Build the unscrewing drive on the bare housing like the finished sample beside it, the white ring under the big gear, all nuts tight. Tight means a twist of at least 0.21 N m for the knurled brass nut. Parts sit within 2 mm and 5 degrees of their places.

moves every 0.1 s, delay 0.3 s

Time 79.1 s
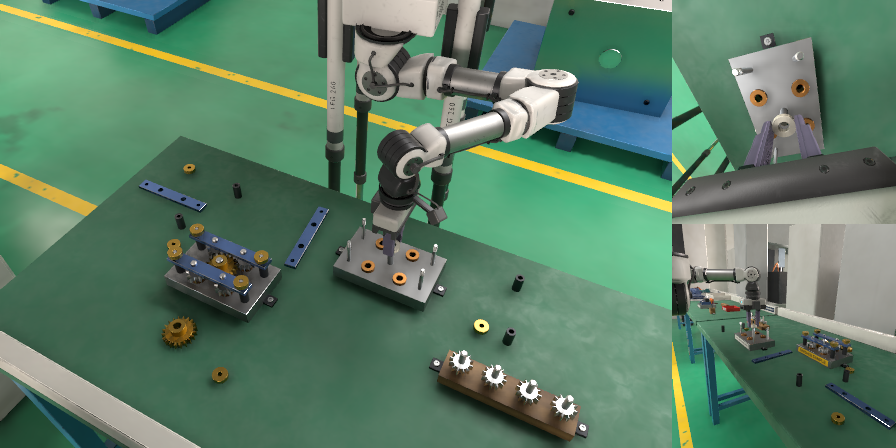C547 R524704421500600500453500412030e600650471

R500515500
R500519500
R500520500
R500518500
R500512500
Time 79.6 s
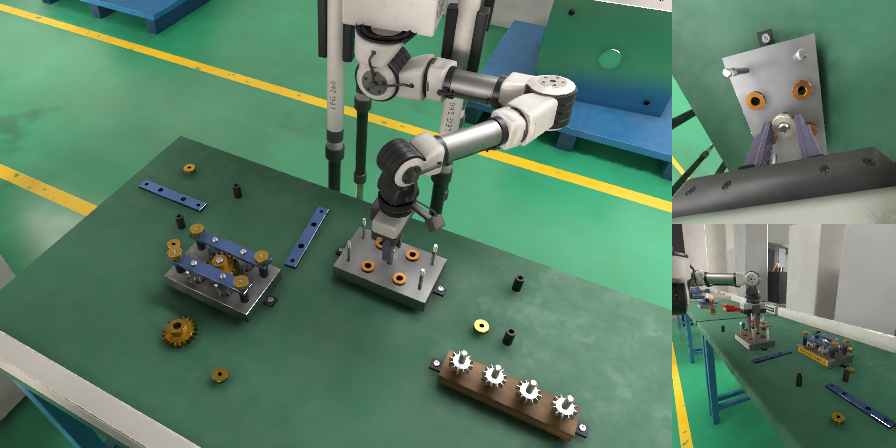C547 R524708421500600500453500412030e601653470

R500506500
R500502500
hold
hold
R500501500500500500511
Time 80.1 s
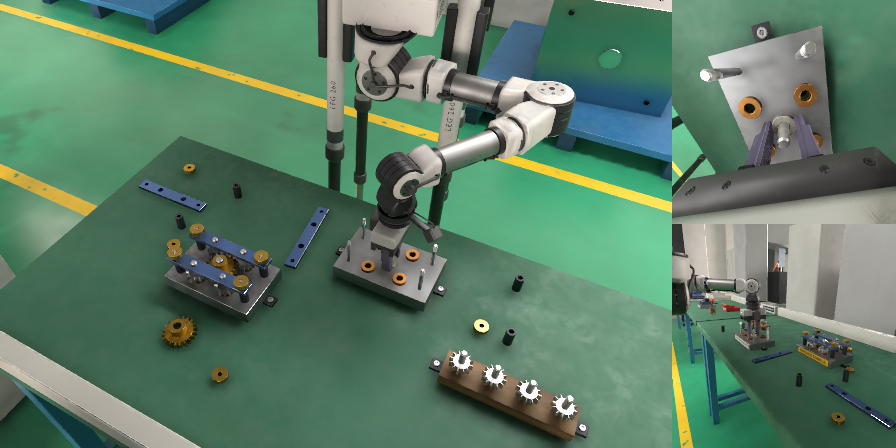C547 R524715421500600500453500412030e601656470

hold
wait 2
R500494500
R500484500
R499474500
R498468499
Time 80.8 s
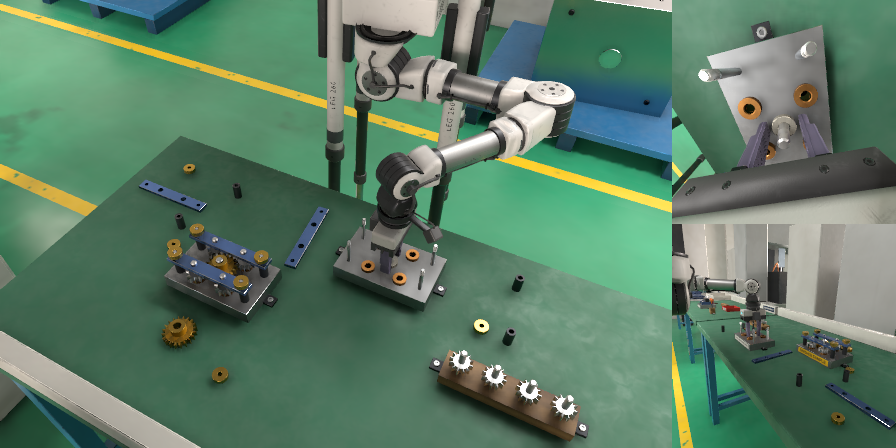C547 R524716421500600499453500412041e601656470

R491468496500500500505
R480471492
R469478489
R464484487
R459490485
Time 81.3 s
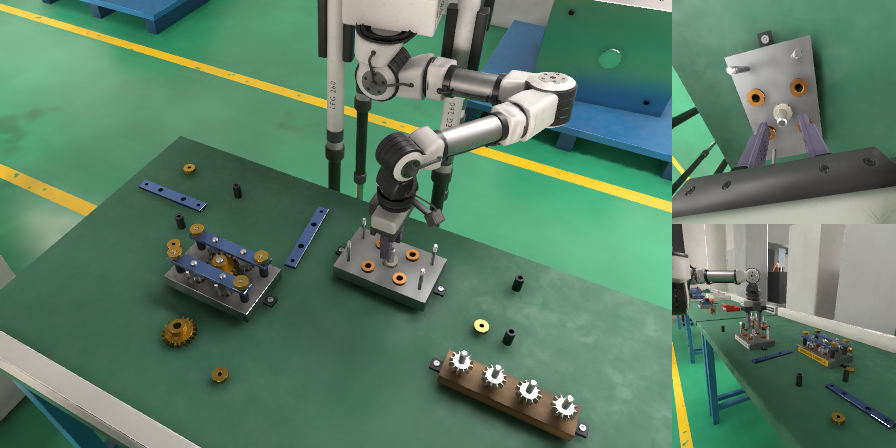C547 R523703421500600499453499412041e600650469

R454494483
R449497481
R447498480
R447499480
R448500480
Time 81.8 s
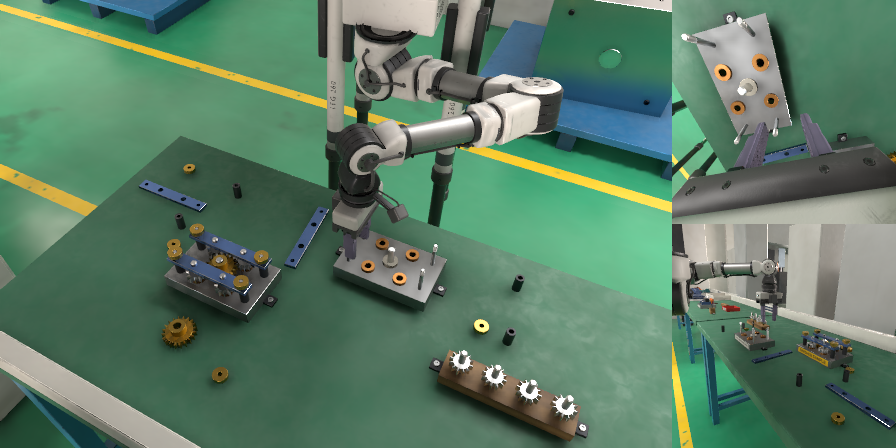C547 R504695414500600500453500412046e585644453

R447500480
R447500480
R447500481
R448501481
R448501480
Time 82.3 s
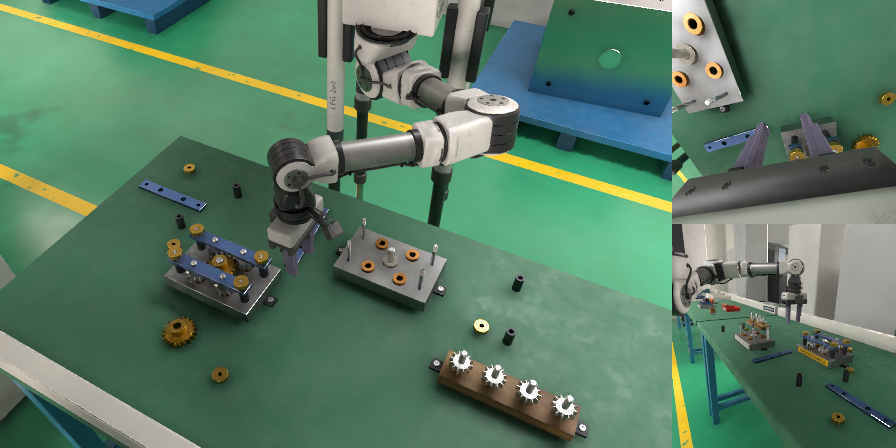C547 R477695405500600500453500412046e561642437

R448500480
R452503482
R458508484
R461516485
R461525484
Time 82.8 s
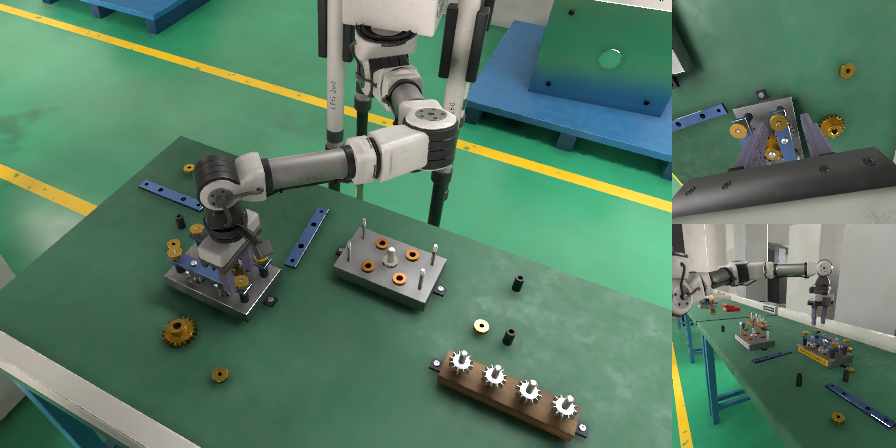C547 R452695396500600500453500412046e534643429

R462531485
R467532487
R476526490
R487520494
R494513497
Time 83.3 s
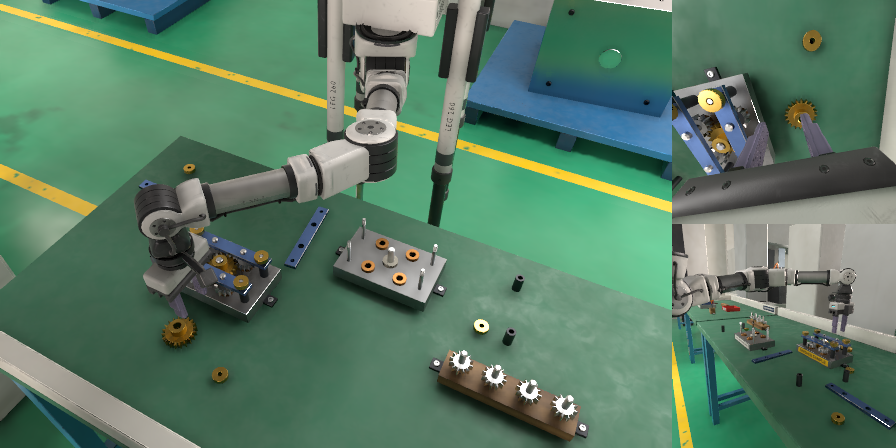C547 R429704388500600500453500412046e510649429

hold
hold
hold
R501509500
R501518500
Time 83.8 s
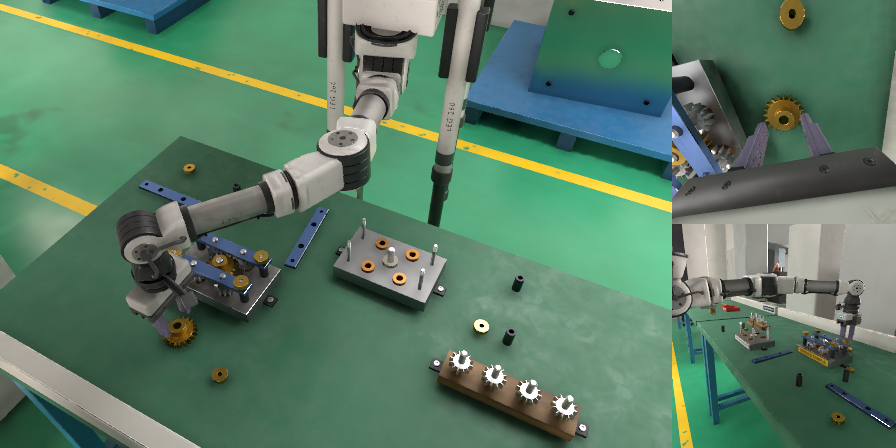C547 R421713385500600500453500412046e501655430

R500518500
R499510500
R500503500
hold
hold
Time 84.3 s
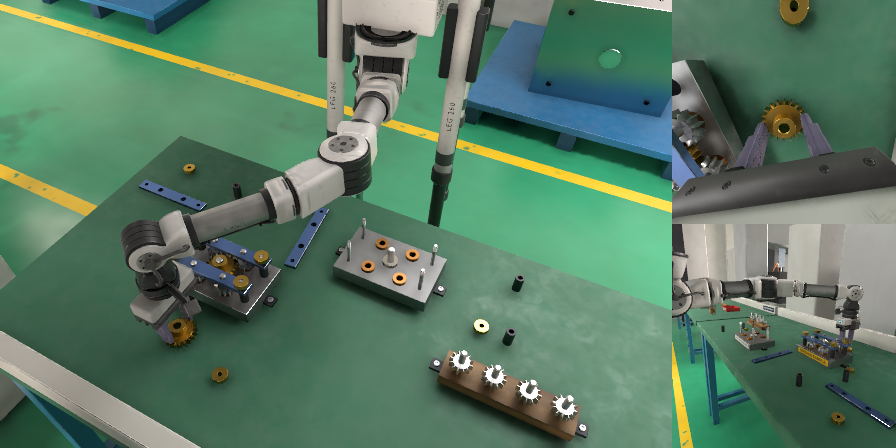C547 R422718385500600500453500412046e501657430

R500500500500500500475
hold
hold
hold
hold
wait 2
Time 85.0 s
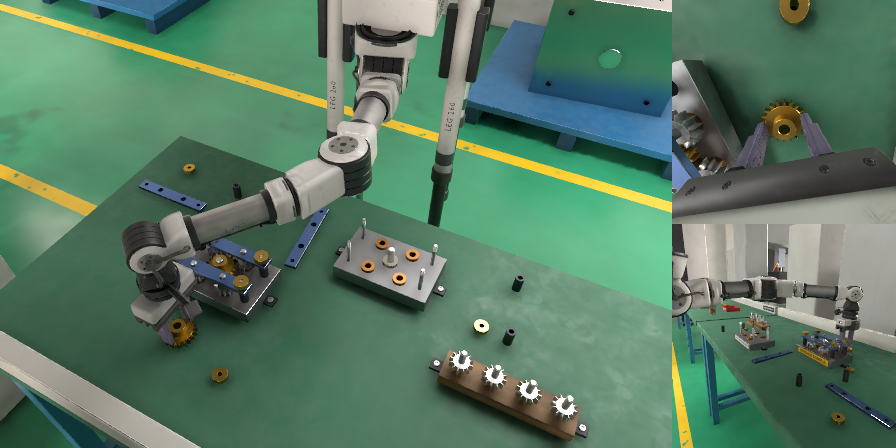C547 R422719385500600500453500412042e501657429

hold
hold
R500500500500500500490
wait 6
R501489501
R504476502
R514461505
R525452509
R534451512
R537455514
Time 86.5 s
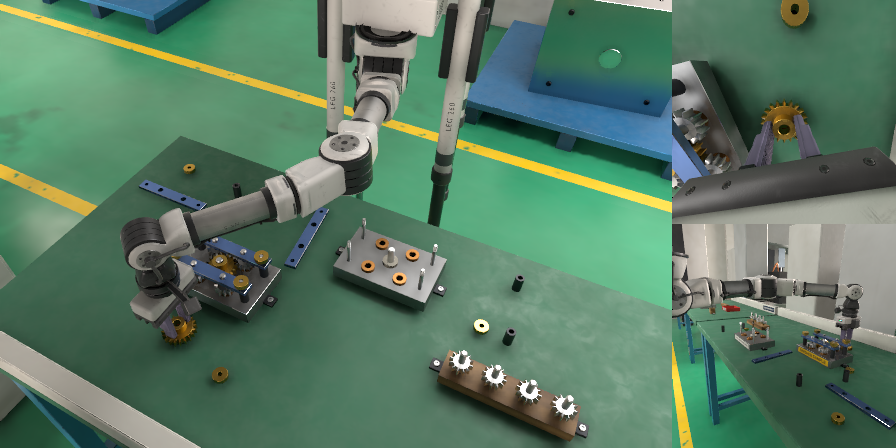C547 R422715385500600500453500412029e502655429

R537466513
R536475513
R542486515
R550494518
R556498520
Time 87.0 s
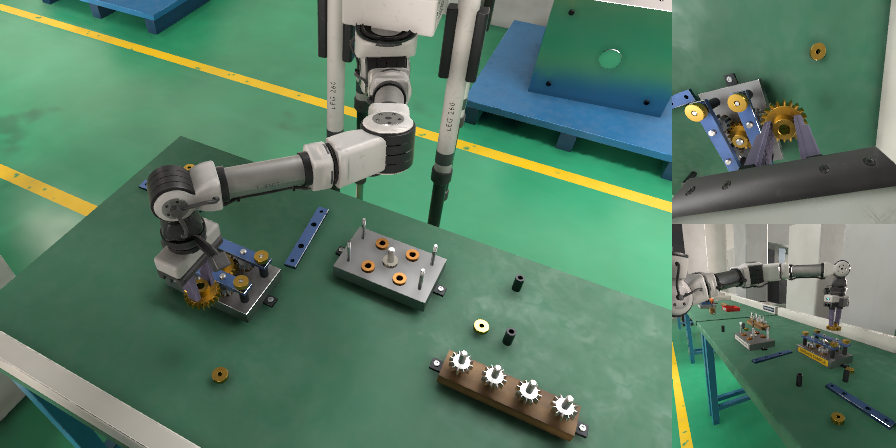C547 R436695390500600499453499412029e521643429

R557499522
R557499522
R558500522e556505520
R558499521e555505524
R558499521
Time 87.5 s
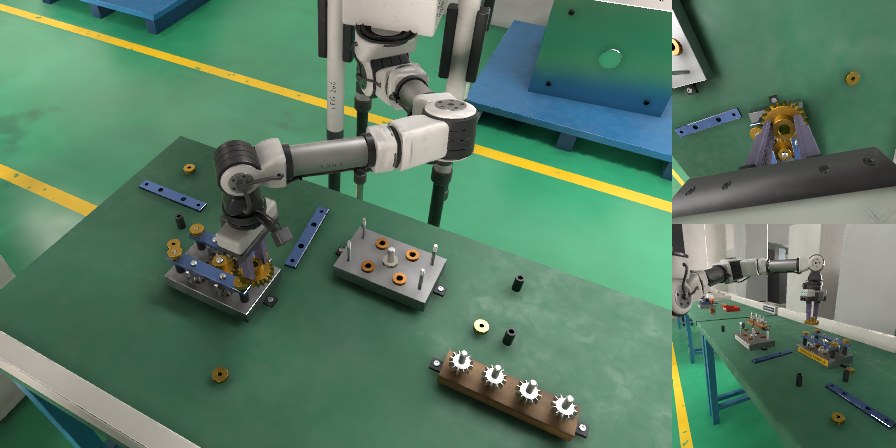C547 R463690399500600499453499412029e548640433

R557499521
R557499522
R557500522
R557502521
R554506520
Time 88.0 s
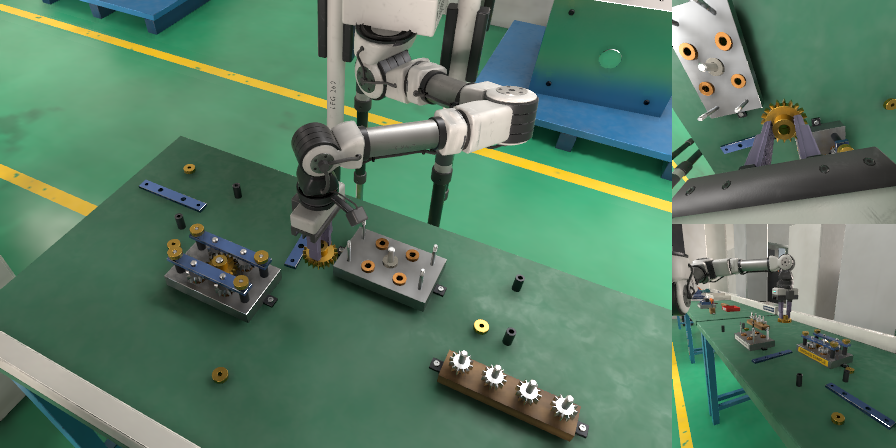C547 R492690410500600499453499412029e575641445

R547510517
R533515512
R519517507
R508514503
R503508501
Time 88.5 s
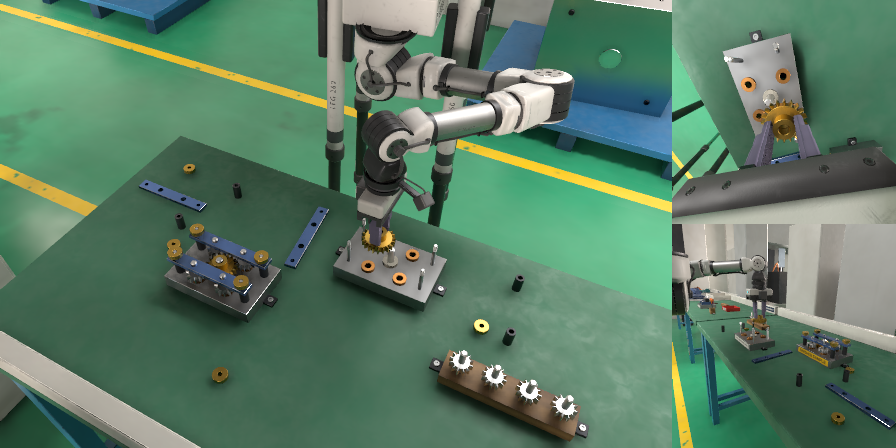C547 R519693419500600499453499412029e597646466

R501503500
hold
hold
hold
R499500501
